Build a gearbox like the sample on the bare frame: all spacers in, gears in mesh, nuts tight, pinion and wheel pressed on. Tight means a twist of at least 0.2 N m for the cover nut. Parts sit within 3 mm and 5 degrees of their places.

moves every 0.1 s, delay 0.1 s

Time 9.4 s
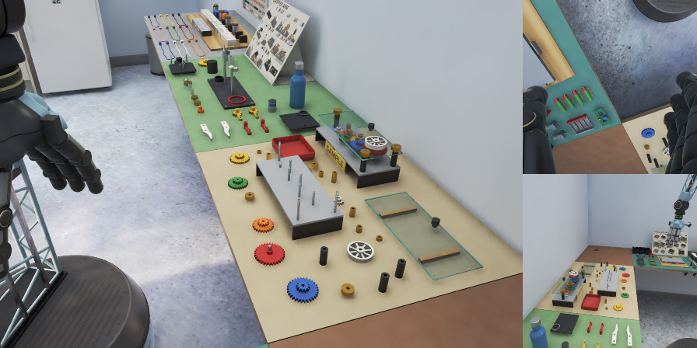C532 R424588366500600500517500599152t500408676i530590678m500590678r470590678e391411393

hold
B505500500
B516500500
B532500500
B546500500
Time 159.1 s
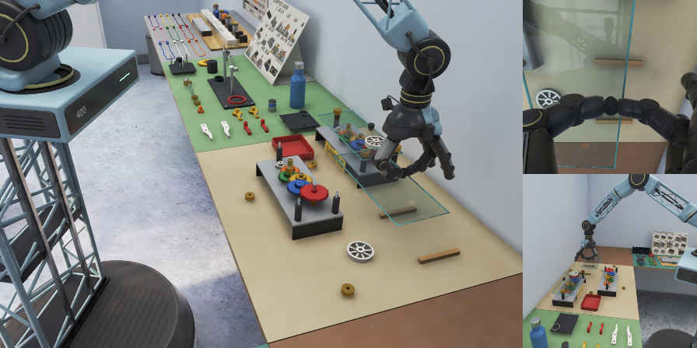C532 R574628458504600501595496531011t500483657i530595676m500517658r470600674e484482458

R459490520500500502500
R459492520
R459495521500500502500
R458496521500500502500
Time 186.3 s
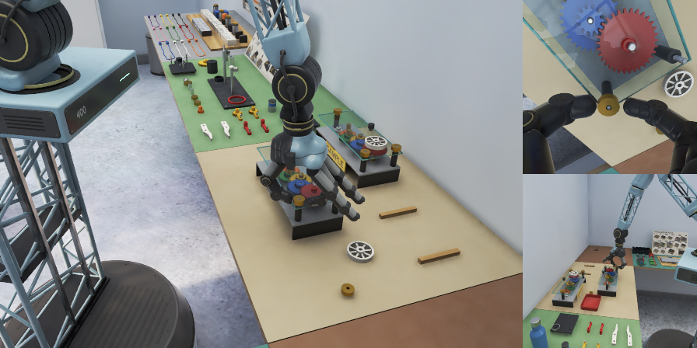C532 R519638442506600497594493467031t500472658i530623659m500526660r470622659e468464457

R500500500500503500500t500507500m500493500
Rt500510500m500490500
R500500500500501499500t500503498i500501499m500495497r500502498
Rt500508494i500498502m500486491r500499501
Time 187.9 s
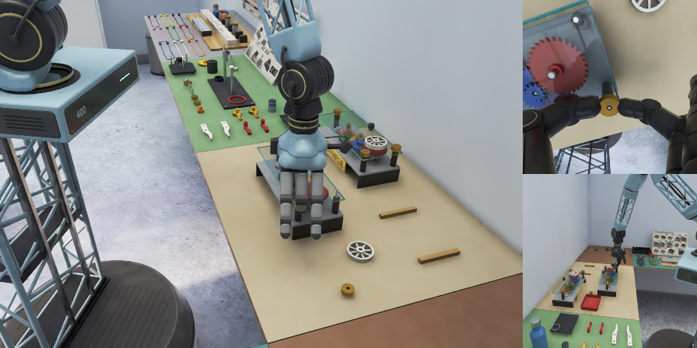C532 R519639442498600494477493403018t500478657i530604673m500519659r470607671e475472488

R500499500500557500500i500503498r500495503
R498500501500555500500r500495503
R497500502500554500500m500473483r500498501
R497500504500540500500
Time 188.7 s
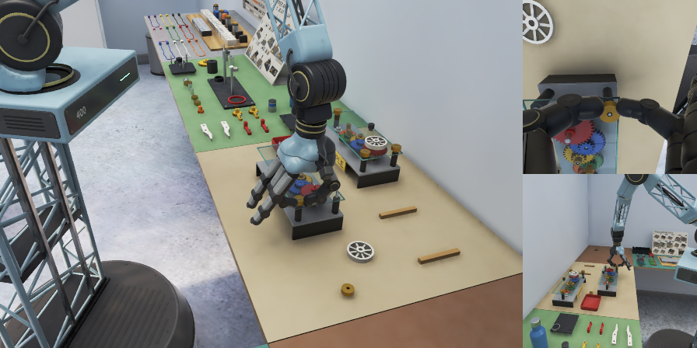C532 R520639440494600498404494474013t500481655i530606672m500517659r470600674e479480500

Rt500510495i500501499m500482489r500498501
R497499509t500503499m500494498r500501500
Rt500499500i500501500m500499500
R497499509m500500499
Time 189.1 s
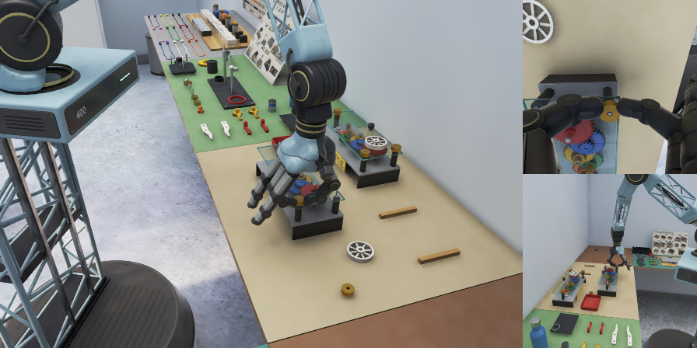C532 R519638441494600498404494474017t500479656i530603673m500519660r470600675e478480500

Rt500500499m500499499
R498500505t500500499m500498498
Rt500498499i500499501m500499498
R499500500t500494500i500507495m500503498r500509494
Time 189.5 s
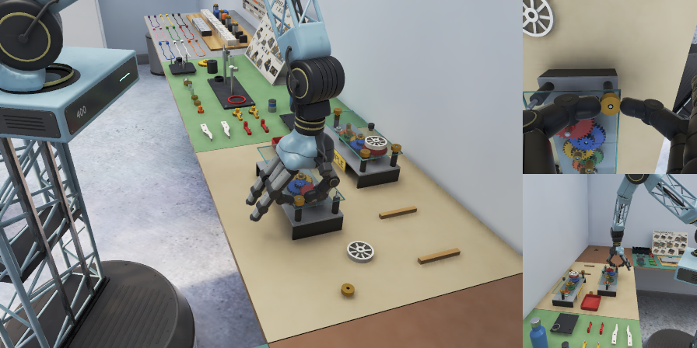C532 R519638442494600498404494473022t500477656i530606671m500522660r470600675e478479501

Rt500493501i500512491m500504499r500514491
Rt500494502i500508494m500505500r500515490
Rt500498502i500515488m500502501r500515489
R500500501t500500501r500511491
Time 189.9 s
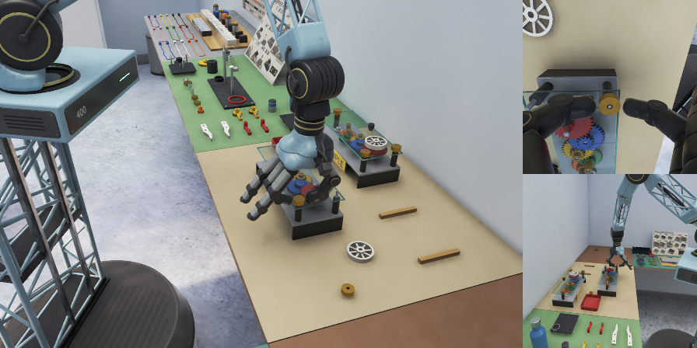C532 R519638442494600498404494473032t500471657i530613666m500526659r470616664e478479501

Ri500510492r500508493
R500498500500499500500i500507493
R501489496500496500500i500505496
R504482491500488500500t500499500m500501500r500501499
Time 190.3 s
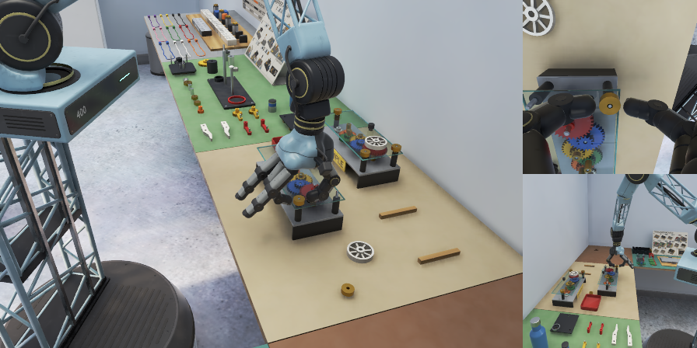C532 R519637442494600498405494471031t500471658i530622660m500526660r470624657e477478501

R510483480500472500500
R516490469500458500500r500501500e502493470
R518496465500451500500e505495462
R517499467500450500500
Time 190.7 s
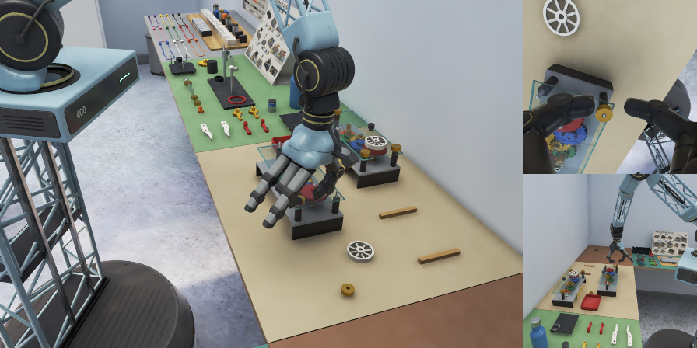C532 R525632431496600495431494428033t500471658i530625657m500527660r470625656e477475490

R515501471500451500500
R514503472500451500500
R514505474500451500500
R513506475501450499500
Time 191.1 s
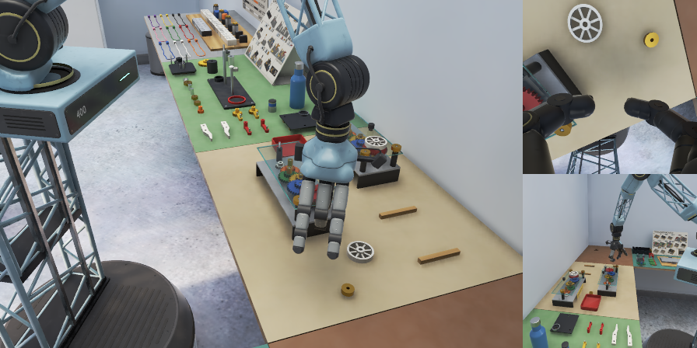C532 R531633420499600494495493400033t500471658i530625657m500527660r470625657e478473473

R512508475501449499500
R511510475501449499500
R511513476500449500500
R512516477500449500500
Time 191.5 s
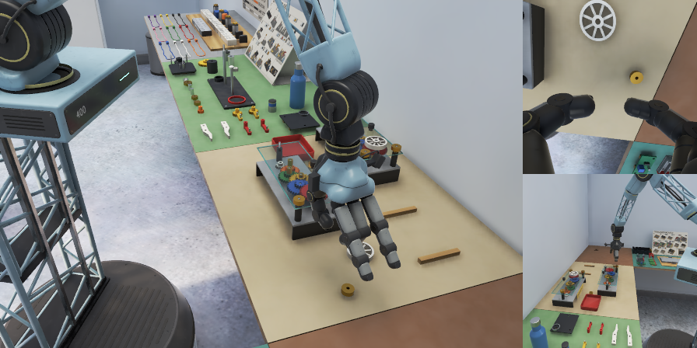C532 R536637410503600495563494422033t500471658i530625657m500527660r470625657e477475452

R512520477501449500500
R512526476501448500500
R510532479501453500500
R506532487500466499500
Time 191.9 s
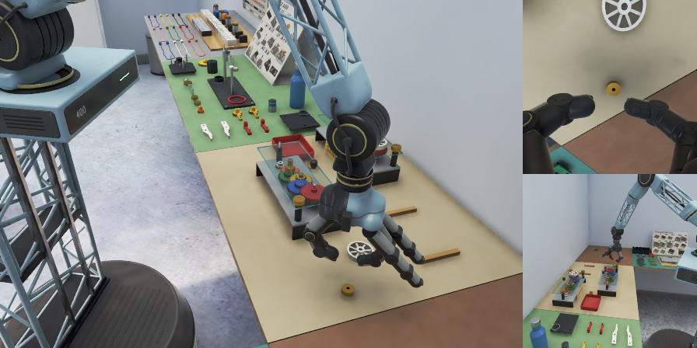C532 R541647401504600499598496483033t500471658i530625657m500527660r470625657e478483431

R503526494500480499500
R501514499
R500505500500498500500
hold
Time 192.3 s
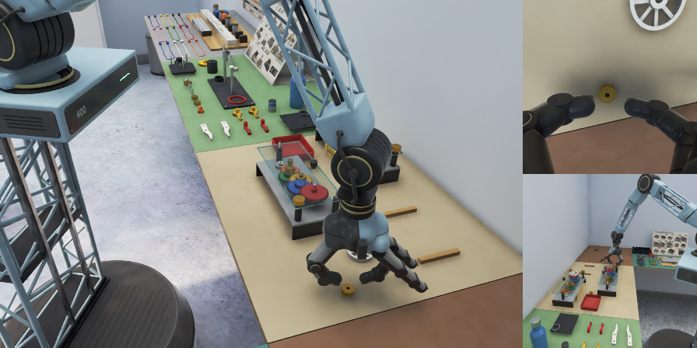C532 R542654399505600500600495501033t500471658i530625657m500527660r470625657e479489425

hold
R499506500
R499512499500501499500
R499516500
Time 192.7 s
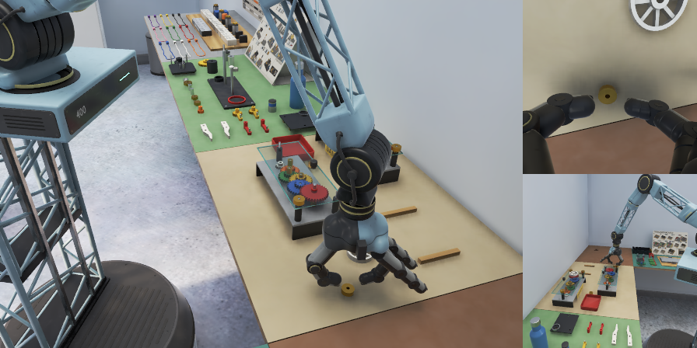C532 R542656399505600500600495501033t500471658i530625657m500527660r470625657e480490425

R499515500t500502500m500499500
R500510500t500506500m500495500
R500506500t500505500
R500503500t500504500m500495500
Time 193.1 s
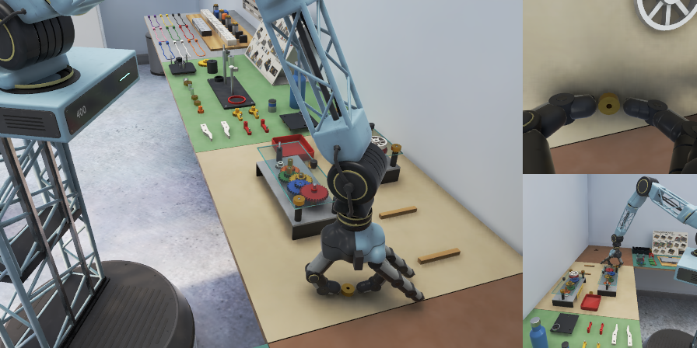C532 R542661399506600500600494500026t500474658i530625657m500524660r470625657e481494424

Rt500503500m500495500
Rt500499500m500501500
Rt500500499i500498501m500497499r500499501
Rt500502498i500494505m500494497r500496504
Rt500504498i500493506m500490496r500492507
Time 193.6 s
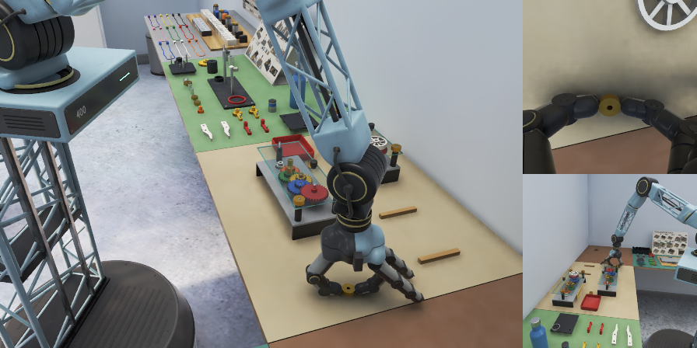C532 R542661399506600500600494500023t500475657i530622659m500521660r470624658e481494424

Rt500504498i500492506m500492496r500491507
Rt500506498i500492506m500491497r500492507
Ri500492506r500492506
R500496500500499500500i500492505r500492505
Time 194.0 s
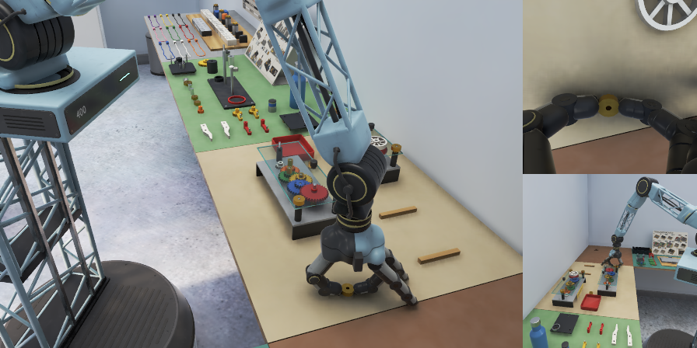C532 R542661399506600500600494500021t500476657i530613666m500520659r470613666e481494424

R500490500i500492505r500492505
R500481502500497500500i500492505m500491496r500494504
R500473505500494500500i500492505r500493504
R500464511500488500500i500492504
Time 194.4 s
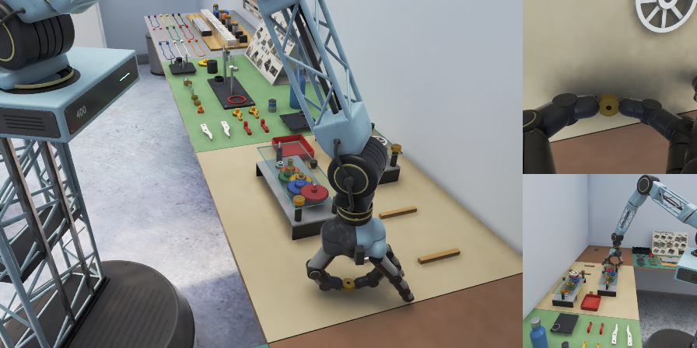C532 R542654400506600500600494505021t500476658i530603672m500520660r470605672e479489425

R499458520500481501500i500494503r500497501
R500455532500473501500i500495502r500497501
R500457545500465501500i500496502r500497501
R500463555500460501500r500495502
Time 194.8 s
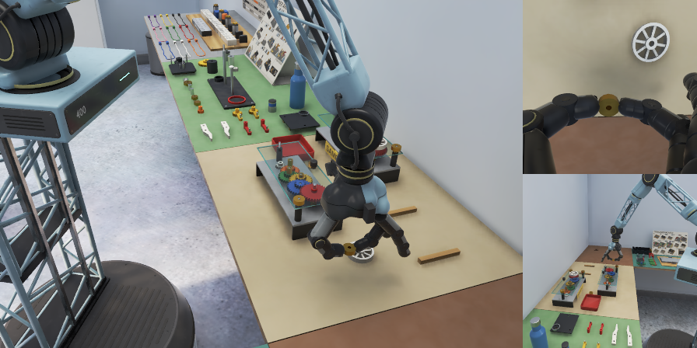C532 R541637412505600502592494540021t500476658i530596676m500520660r470599674e470475429

R499472563499458501500
R500483567499460500500
R500493568500465500500
R500502557500473501500
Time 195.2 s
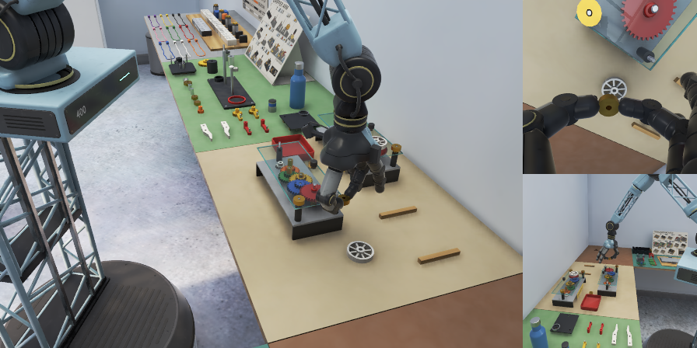C532 R541629438504600503556495582021t500476658i530595677m500520660r470596676e467468437

R500509540500482501500
R500510523501491500500
R500505509501497500500
hold
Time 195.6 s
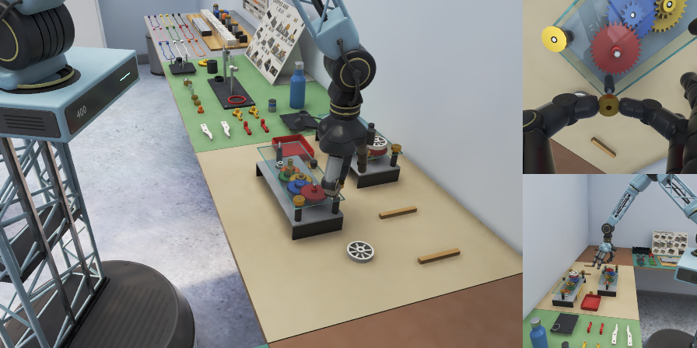C532 R541632450503600503541496591021t500476658i530595677m500520660r470596676e470470440

hold
hold
hold
hold
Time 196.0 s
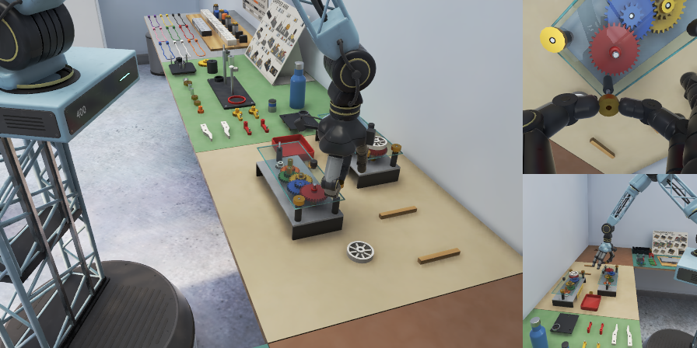C532 R541632450503600503542496591021t500476658i530595677m500520660r470596676e470470440

R500504500
R500507500501500500500
R500508500
R500507500
R500506500
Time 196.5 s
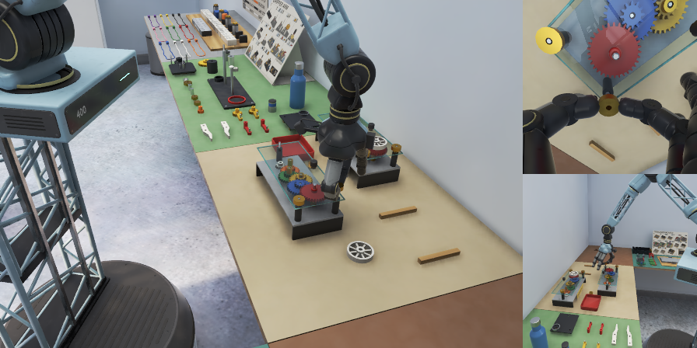C532 R541635450503600504542495591021t500476658i530595677m500520660r470596676e472472439

R500506500
R500505500
R499504500
hold
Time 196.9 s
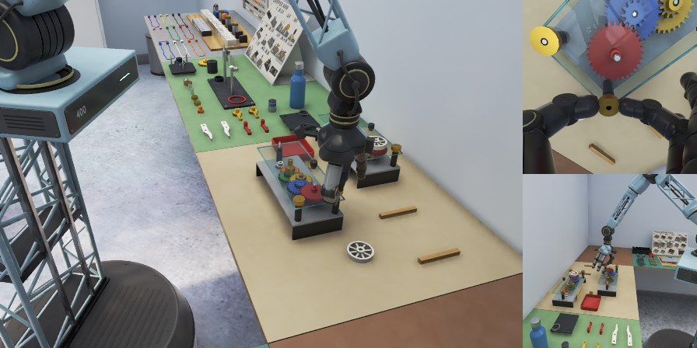C532 R541637450503600504542495591021t500476658i530595677m500520660r470596676e473473439

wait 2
R500501500t500503499m500495498
R500502500t500499500m500499500
R500502499501500500500m500501500
R500502498t500499500
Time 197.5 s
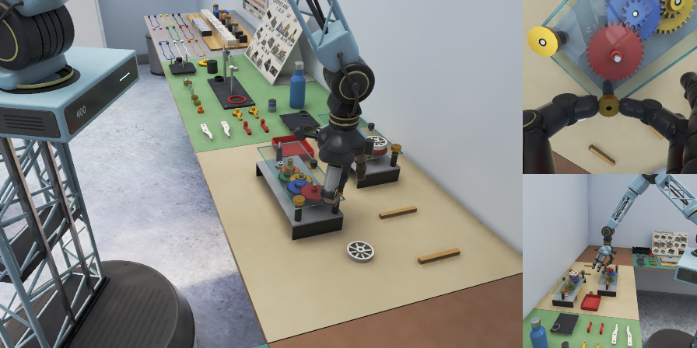C532 R541637450503600504542495591022t500475658i530595677m500520660r470596676e473474439

Rt500499500m500501500
R500501498t500498500m500501500
R502500493t500497500m500503500
R504500485m500503499
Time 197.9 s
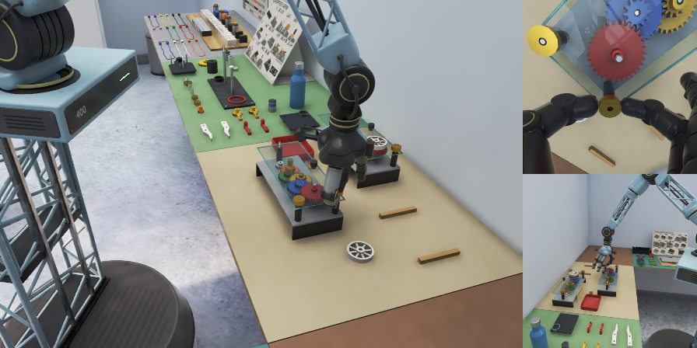C532 R541638449503600505542494591026t500474657i530595677m500523660r470596676e473474437

R506500478
R509500480
R516500507m500495498
R519500536m500495498
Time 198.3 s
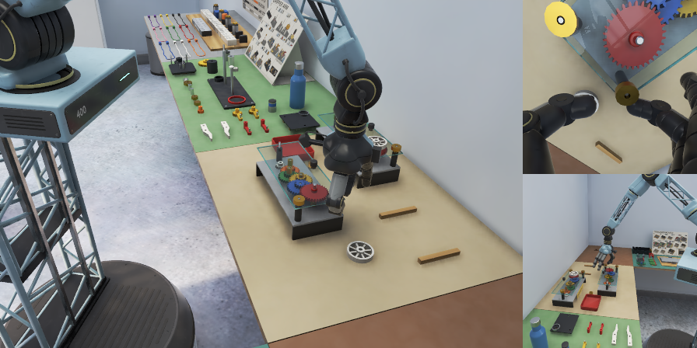C532 R544638442503600505542494591032t500472657i530594677m500527660r470596676e474477434

R505500534i500515492m500499500r500514493
R486499511i500517491r500517491
R475499498500500500500t500501500i500517490m500501501r500516490
R474500507i500513491r500512491
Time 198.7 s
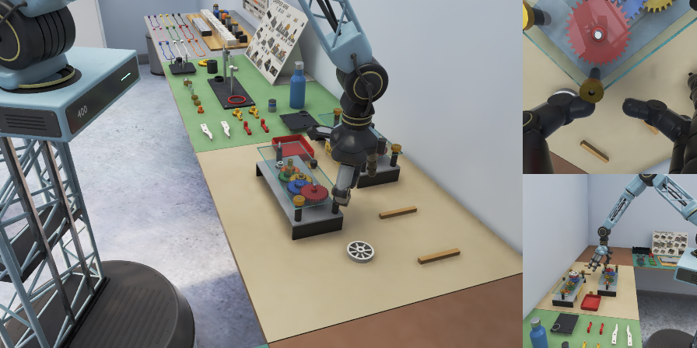C532 R545638451503600505541494591032t500470658i530608670m500525659r470609669e474475439

R483500519t500503500r500508494
R486500519t500504499
R483500492
R481500464t500504498
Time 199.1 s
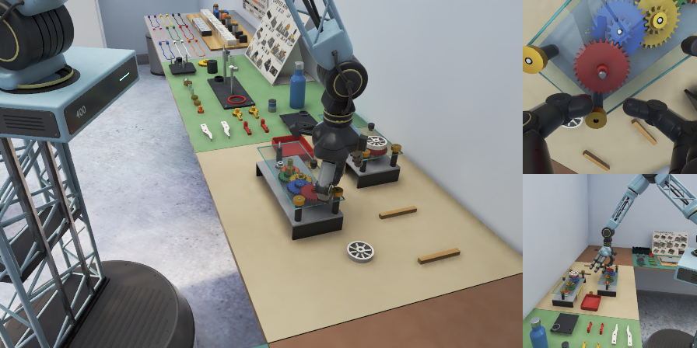C532 R537638456503600505541494591031t500471658i530618662m500525660r470619662e472472442

R494499466t500501500i500503498r500502498e493500482
R513499490t500499500i500504496r500504497
R525500504i500504496
R528499494
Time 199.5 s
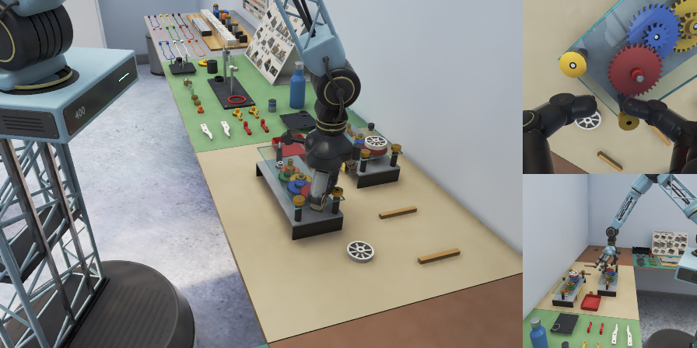C532 R536638448503600505541494591031t500473658i530621660m500527660r470622659e472473437

R519500480
R513500480
R516500508m500493498
R519500536r500500499
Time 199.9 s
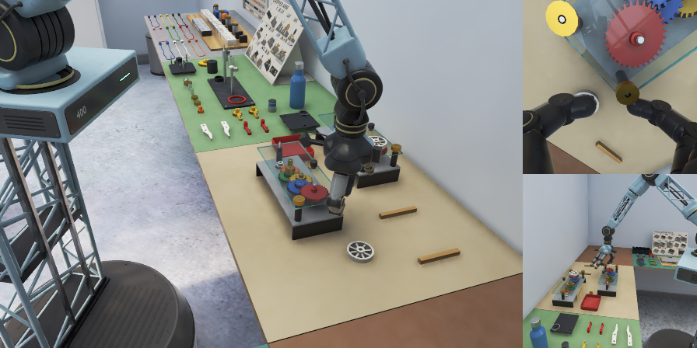C532 R544638442503600505542494591032t500472658i530623658m500527660r470623659e474477435

R506500534i500501500m500499500r500501499
R486500510m500501500r500502498
R475499497r500503497
R474500507t500502500r500504496
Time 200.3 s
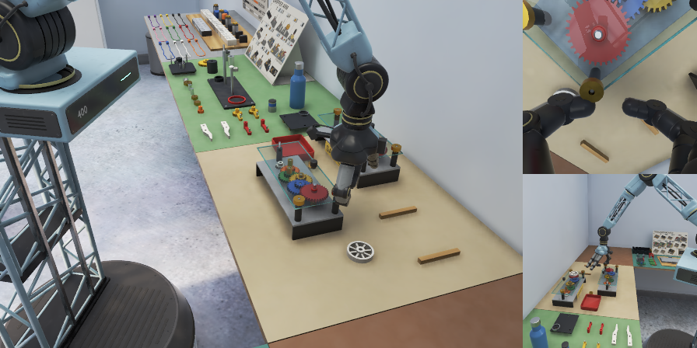C532 R545638451502600505541495591032t500470658i530625657m500525660r470621660e474475439

R483500520
R486500519
R484500492t500505499
R482500464
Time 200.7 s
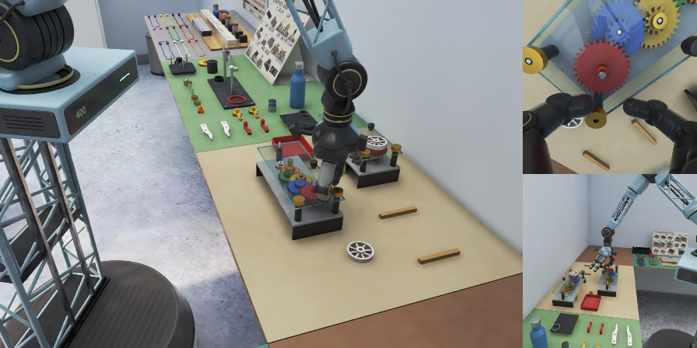C532 R537638456503600505541494591032t500471659i530624658m500526660r470621660e472472442

R494500466t500501499i500500499
R513499490
R525500503t500499500i500501499
R527499494
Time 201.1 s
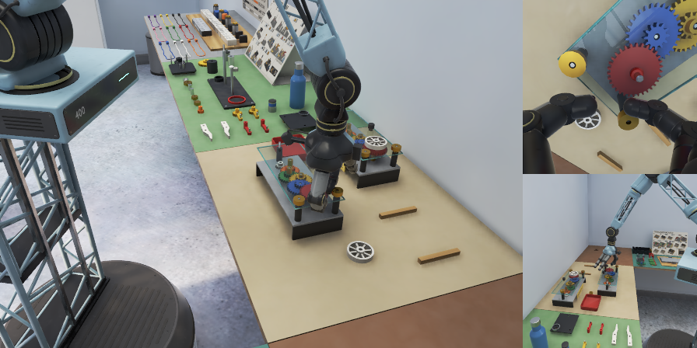C532 R537638448503600505541494591032t500473658i530623658m500528660r470621660e472473437

R518500480
R511500476m500495499
R506500483m500493498
Rm500494498
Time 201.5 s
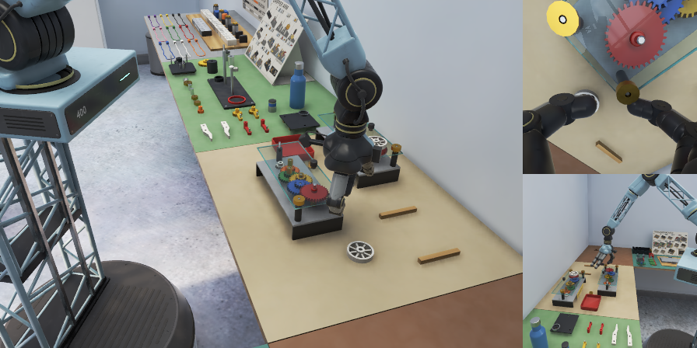C532 R544638441503600505541495591032t500472658i530625657m500527660r470621660e473476433

Rm500499500
hold
Rm500502501
R506500513
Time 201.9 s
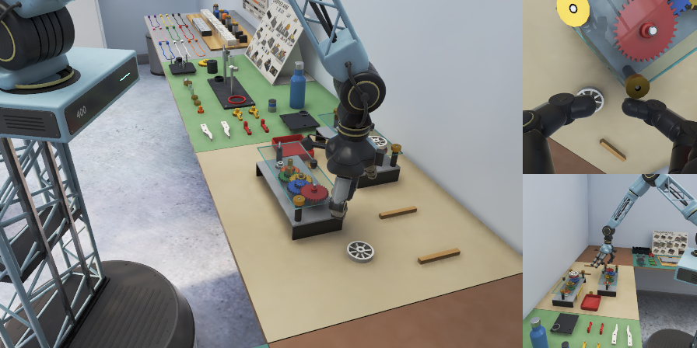C532 R544638440503600505542494591029t500472658i530625657m500525660r470621660e473476433

R516500538m500501500
R513500542
R495500521
R479499499
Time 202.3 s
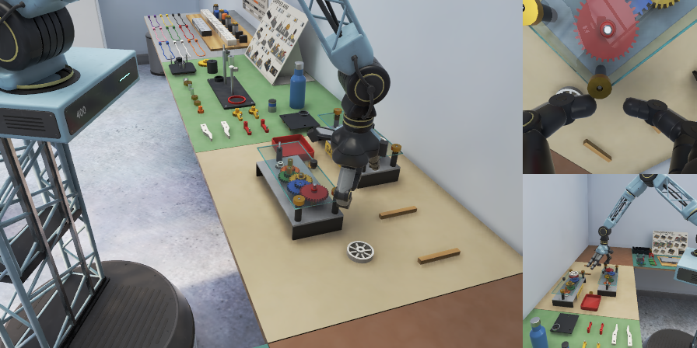C532 R548638453503600505541495591031t500471658i530625657m500526660r470621660e476477440

R472500501
R478500513
R485500522t500503499
R486500507
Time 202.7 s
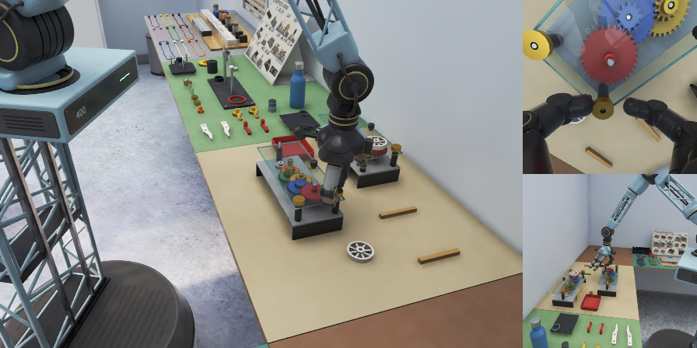C532 R539638454503600505541494591034t500469659i530625657m500526660r470621660e473473442

R481500475t500505498
R486500461t500502499
R504499478
R520500500t500499500
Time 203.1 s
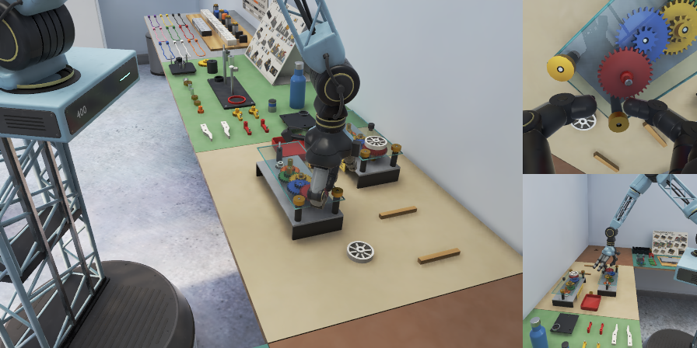C532 R534638446503600505541494591030t500473657i530625657m500526660r470621660e470472436

R527500500
R522500486
R514500477m500496499
R514500493m500494498
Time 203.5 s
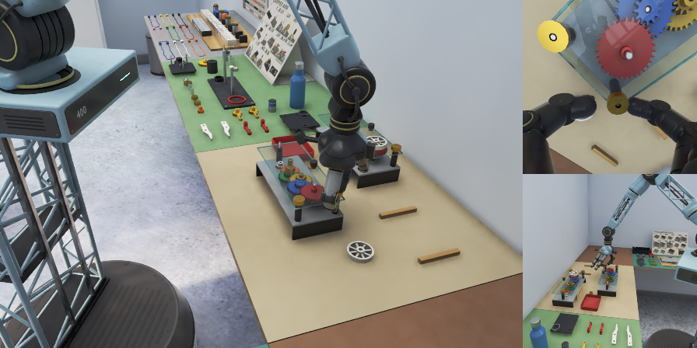C532 R543638445503600505541494591035t500472657i530625657m500531662r470621660e473476434

R519500525m500493498
R514500538m500498499
R495500522
R480499500m500501500
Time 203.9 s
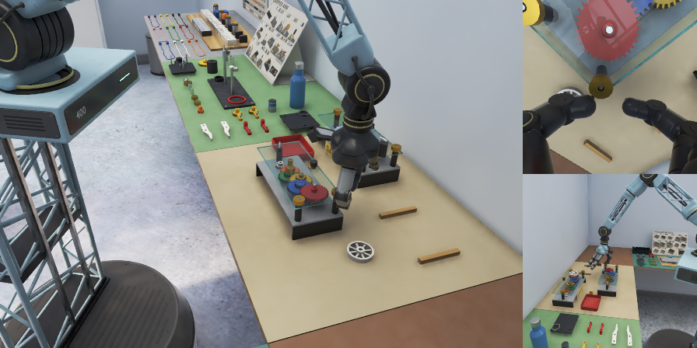C532 R548638452503600505541495591030t500471658i530625657m500525660r470621660e476477440

R472500500
R478499513t500502500
R485500523t500503500
R486500508t500504499
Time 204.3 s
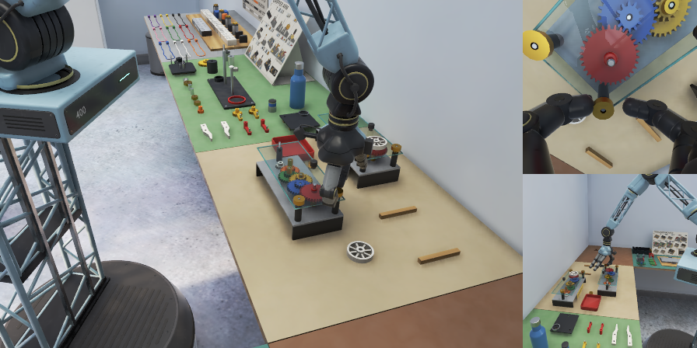C532 R539638454503600505541494591033t500469659i530625657m500525660r470621660e473473441

R481500475t500505499
R487500460t500502499
R504499477
R520500500t500499500
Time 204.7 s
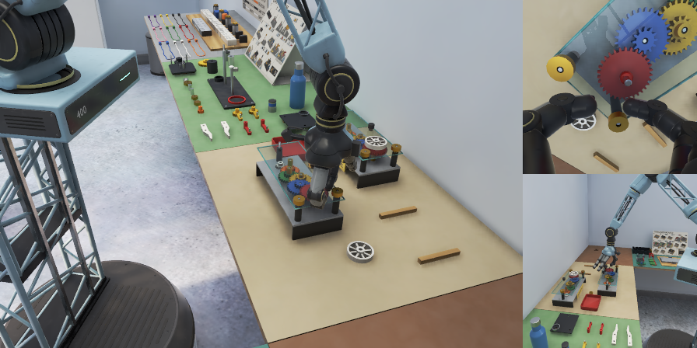C532 R534638446503600505541494591030t500473658i530625657m500526660r470621660e470472436

R527500500
R522500486m500498500
R515500477
R514500493m500494499
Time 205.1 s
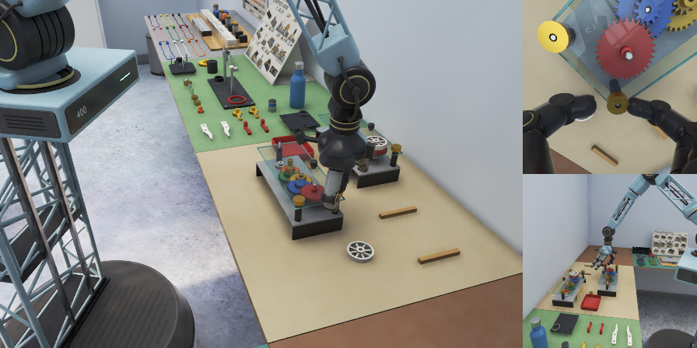C532 R542638445503600505541494591035t500472658i530625657m500531662r470621660e473476434

R519500525m500493498
R513500539m500498499
R495500522
R480499500m500501500
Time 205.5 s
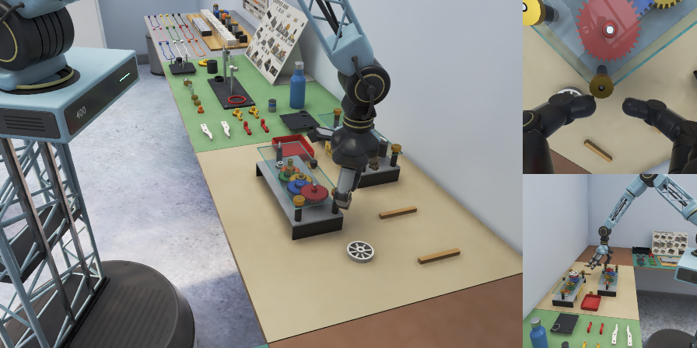C532 R548638452503600505541495591031t500471658i530625657m500525660r470621660e476477439

R473500501
R479500513t500503499
R486500522
R486500508
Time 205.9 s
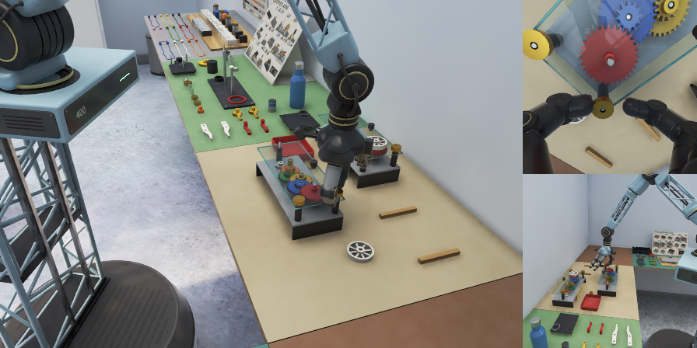C532 R539638454503600505541494591033t500469659i530625657m500525660r470621660e473473441

R481500476t500505498
R486500461t500503499
R503499477t500501500
R520500499t500499500
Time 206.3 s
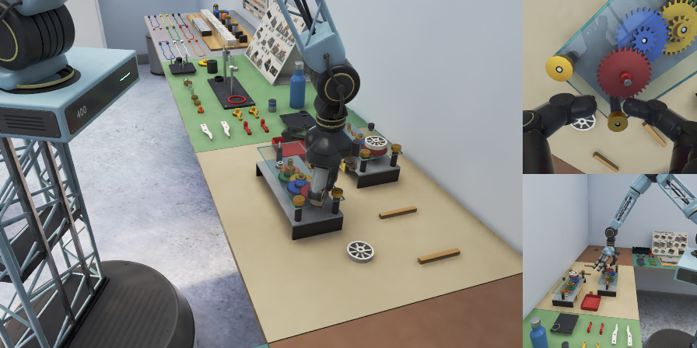C532 R534638446503600505541494591030t500473657i530625657m500526660r470621660e470472436

R527500499
R522500486t500499500e507509497
R514500477m500496499
R508500479m500494498
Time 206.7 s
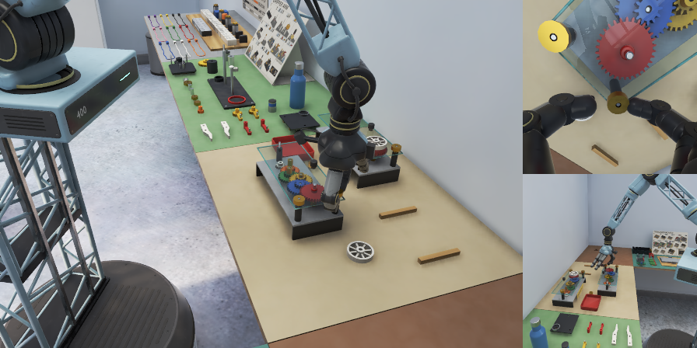C532 R543638445503600505541494591035t500472657i530625657m500531662r470621660e473476435

Rm500493497
Rm500497499
Rm500500501
Rm500501501
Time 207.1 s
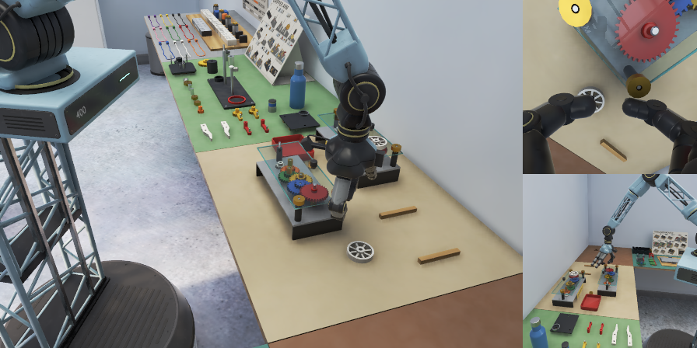C532 R544638441503600505542494591029t500472658i530625657m500524659r470621660e473476433

R502500503
R511499525m500501500
R517499544
R505500534
